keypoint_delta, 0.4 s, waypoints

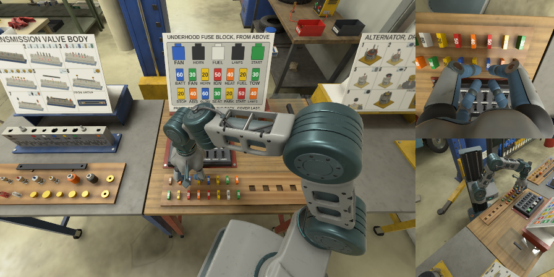R -61 596 278, 0 100 0, -73 0 68, 28, tips 0 -24 157, 24 0 157, 0 23 157, -24 0 157. Base. Head 29 54. Camera 676, 0 81 58, 100 0 0

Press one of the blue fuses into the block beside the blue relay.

R493510485502500495498501503t500500500i500500500m500500500r500500500
